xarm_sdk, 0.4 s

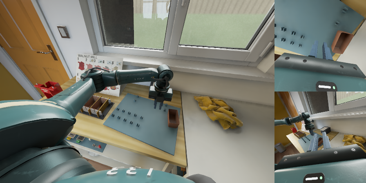R 428 -239 1062, 49 87 0, 87 -49 0, 16. L 488 142 908, 0 1 -100, 32 -95 -1, 17. Base. Head 31 39. Camera 103 44 1325, 67 40 -63, 51 -86 0
right.set_servo_cartesian([428.0, -238.5, 1061.5, -39.4, -89.7, -80.1])
right.set_gripper_position(127)
left.set_servo_cartesian([488.4, 141.9, 908.2, -179.6, 0.1, 18.6])
left.set_gripper_position(130)
base.move(0.0, 0.0, 0.0)
head.move(31.0, 39.0)

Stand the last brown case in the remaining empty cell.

right.set_servo_cartesian([428.1, -238.7, 1061.3, -34.8, -89.7, -84.7])
left.set_servo_cartesian([515.2, 58.0, 899.9, -180.1, -0.4, 19.4])
head.move(30.9, 39.0)
